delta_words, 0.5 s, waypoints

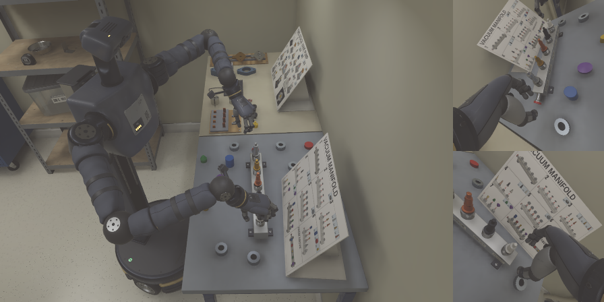R 43 921 634, 3 100 0, 98 -3 19, 58, tips 15 10 124, 23 83 126, 6 84 125, -10 40 66, -21 39 60. L 9 908 1078, 0 100 0, -64 0 77, 32, tips 15 -23 124, 24 -70 126, 7 -70 125, -10 -40 66, -22 -39 60. Base. Camera 1062, -5 69 72, 100 7 0

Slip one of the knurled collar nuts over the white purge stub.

R left 20 down 84 near 78 tipleft 1t500500500i500500500m500500500r500500500l499500499 L near 1 open 1t500500500i500500500r500500500l501500499 B500500500
